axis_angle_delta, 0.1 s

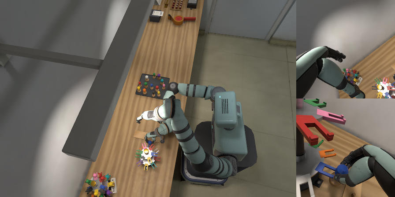R 519 57 113, 7 37 -93, 98 -19 0, 20, tips 14 22 104, 18 55 105, 4 55 105. L 487 112 641, 0 0 -100, -100 0 0, 81, tips 13 10 103, 18 -89 104, 3 -90 105. Base. Camera 405 470 1498, 11 -49 -87, -99 -11 -6

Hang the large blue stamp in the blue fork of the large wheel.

right position: 0.0 0.2 -0.1; rotation: -0.89 -0.18 -0.41 1.2; gripper: 0.6; thumb: 0.1 1.1 -0.3; index: 0.0 -0.7 -0.2; middle: 0.0 -0.3 -0.1
left position: 0.0 0.0 0.0; rotation: 0.99 0.13 0.02 0.1
base: 0.0 0.0 0.0
